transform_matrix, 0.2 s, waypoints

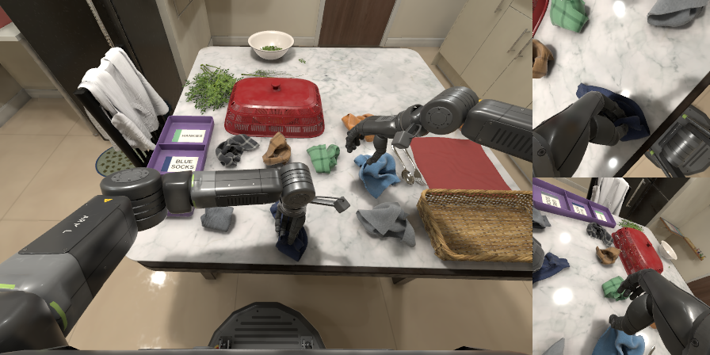R 502 -254 179, 0 1 -100, 77 64 1, 44, tips 15 18 124, 21 76 125, 4 77 125, -12 77 122, -27 79 109. L 325 -69 30, -54 17 -82, -79 24 57, 3, tips 15 -43 123, 21 -60 126, 4 -61 125, -12 -55 122, -28 -57 110. Base. Head 0 52. Camera 78 -3 643, 60 0 -80, 0 -100 0
right matrix: -0.640 0.768 0.002 0.502 0.768 0.640 0.006 -0.254 0.003 0.005 -1.000 0.179; gripper: 0.044; thumb: 0.015 0.018 0.124; index: 0.021 0.076 0.125; middle: 0.004 0.077 0.125; ring: -0.012 0.077 0.122; little: -0.027 0.079 0.109
left matrix: -0.292 -0.787 -0.543 0.325 -0.956 0.240 0.167 -0.069 -0.001 0.568 -0.823 0.030; gripper: 0.003; thumb: 0.015 -0.043 0.123; index: 0.021 -0.060 0.126; middle: 0.004 -0.061 0.125; ring: -0.012 -0.055 0.122; little: -0.028 -0.057 0.110
base: 0.000 0.000 0.000
head: 0.001 0.906

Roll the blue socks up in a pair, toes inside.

right matrix: -0.640 0.768 0.003 0.502 0.768 0.640 0.005 -0.254 0.002 0.005 -1.000 0.179; ring: -0.012 0.076 0.122; little: -0.027 0.078 0.109
left matrix: -0.293 -0.842 -0.453 0.328 -0.956 0.258 0.138 -0.070 0.001 0.474 -0.881 0.028; gripper: 0.008; thumb: 0.015 -0.034 0.124; index: 0.021 -0.059 0.125; middle: 0.004 -0.060 0.126; ring: -0.012 -0.060 0.122; little: -0.028 -0.062 0.109
head: -0.001 0.904
